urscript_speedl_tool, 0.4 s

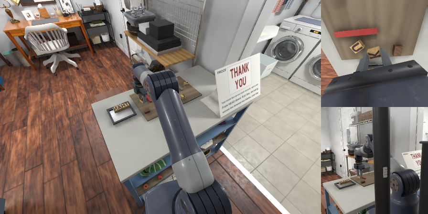R -118 629 655, -1 100 1, 69 1 -72, 35. Base. Head -12 47. Camera 688, 0 73 68, 100 0 0

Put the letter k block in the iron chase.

speedl(in_tool([-0.077, -0.032, -0.118, 0.01, -0.01, -1.18]), a=5)
rq_move(252)
set_base([0.000, 0.000, 0.000])
set_head([0.00, 0.00])
